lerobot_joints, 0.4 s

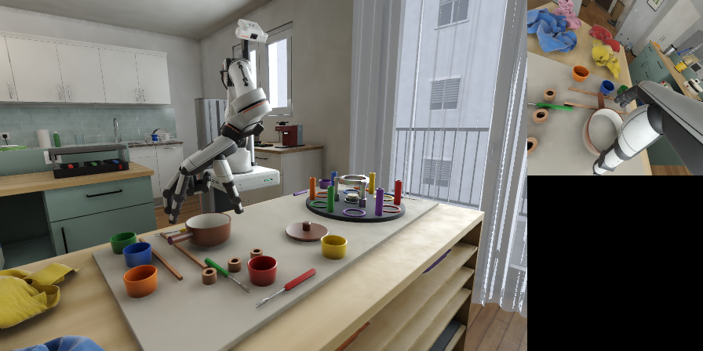R joints 24 38 78 -63 78 81, 617 -392 94, 0 1 -100, -33 -95 -1, 136, tips 21 -15 176, 34 148 177, 9 148 178, -14 57 94, -30 56 84. Torso joints 511. Base. Camera 1232 -634 315, -81 55 -20, 57 82 -3
{"j1.pos": 24.2, "j2.pos": 38.2, "j3.pos": 78.2, "j4.pos": -62.7, "j5.pos": 78.1, "j6.pos": 80.7, "grip.pos": 100, "thumb_x.pos": 21.0, "thumb_y.pos": -14.5, "thumb_z.pos": 175.5, "index_x.pos": 33.9, "index_y.pos": 148.2, "index_z.pos": 177.2, "middle_x.pos": 9.2, "middle_y.pos": 148.3, "middle_z.pos": 178.0, "ring_x.pos": -13.7, "ring_y.pos": 57.5, "ring_z.pos": 93.9, "little_x.pos": -30.1, "little_y.pos": 56.0, "little_z.pos": 84.2, "t1.pos": 511.1, "forward.pos": 0.0, "left.pos": 0.0, "turn_left.pos": 0.0}

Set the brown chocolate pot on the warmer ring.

{"j1.pos": 24.0, "j2.pos": 38.9, "j3.pos": 77.9, "j4.pos": -62.8, "j5.pos": 78.3, "j6.pos": 81.3, "grip.pos": 97, "thumb_x.pos": 21.0, "thumb_y.pos": -5.5, "thumb_z.pos": 176.5, "index_x.pos": 33.9, "index_y.pos": 140.2, "index_z.pos": 178.2, "middle_x.pos": 9.2, "middle_y.pos": 143.3, "middle_z.pos": 178.0, "ring_x.pos": -13.7, "ring_y.pos": 56.9, "ring_z.pos": 93.0, "little_x.pos": -29.8, "little_y.pos": 56.0, "little_z.pos": 84.3, "t1.pos": 511.0, "forward.pos": 0.0, "left.pos": -0.1, "turn_left.pos": 0.0}
